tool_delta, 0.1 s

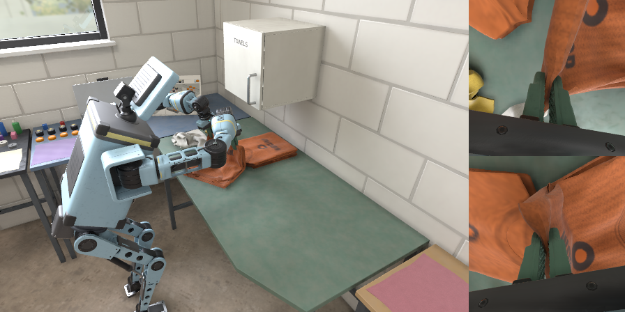R -3 809 1411, 24 96 13, -68 26 -69, 7. L -138 806 1547, 24 96 13, -68 26 -69, 7. Base. Camera 950, -1 52 85, 100 1 0

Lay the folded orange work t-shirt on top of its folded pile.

R503501502503500512498 L505484508503501511498 B500500500
